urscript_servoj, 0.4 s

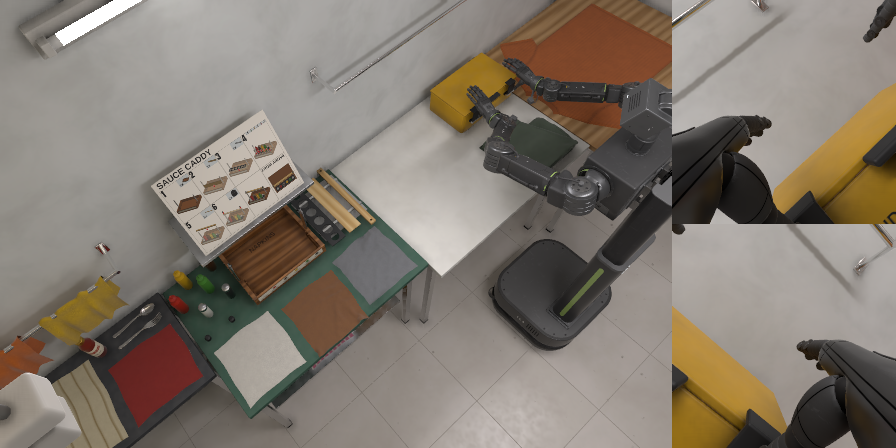R joints 42 45 -59 83 -32 -31 96, 690 -271 154, 71 0 -71, 71 0 71, 81, tips 12 -12 102, 21 114 89, 3 120 94, -13 114 89, -30 100 76. L joints 77 6 -115 68 -17 -53 121, 685 -64 155, 69 -17 -70, -68 17 -71, 81, tips 7 10 102, 21 -113 89, 3 -119 94, -13 -115 89, -30 -100 76. Torso joints 780. Base. Camera -158 1200 1821, 43 -24 -87, -64 -76 -10
servoj([0.7379, 0.7914, -1.0352, 1.4526, -0.5553, -0.5436, 1.6715]) # right
rq_move(0) # right
set_thumb([0.012, -0.012, 0.102]) # right
set_index([0.021, 0.114, 0.089]) # right
set_middle([0.003, 0.120, 0.094]) # right
set_ring([-0.013, 0.114, 0.089]) # right
set_little([-0.030, 0.100, 0.076]) # right
servoj([1.3353, 0.1008, -2.0042, 1.1792, -0.2897, -0.9261, 2.1087]) # left
rq_move(0) # left
set_thumb([0.007, 0.010, 0.102]) # left
set_index([0.021, -0.113, 0.089]) # left
set_middle([0.003, -0.119, 0.094]) # left
set_ring([-0.013, -0.115, 0.089]) # left
set_little([-0.030, -0.100, 0.076]) # left
set_torso([0.780])
set_base([0.000, 0.000, 0.0000])

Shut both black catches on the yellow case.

servoj([0.6869, 0.8571, -1.0264, 1.5778, -0.5384, -0.6008, 1.6627]) # right
set_thumb([0.008, -0.011, 0.102]) # right
set_index([0.021, 0.115, 0.088]) # right
servoj([1.3432, 0.1418, -2.0010, 1.3097, -0.2770, -1.0091, 2.0727]) # left
set_thumb([0.005, 0.010, 0.102]) # left
set_index([0.021, -0.113, 0.090]) # left
set_base([0.000, 0.000, -0.0003])
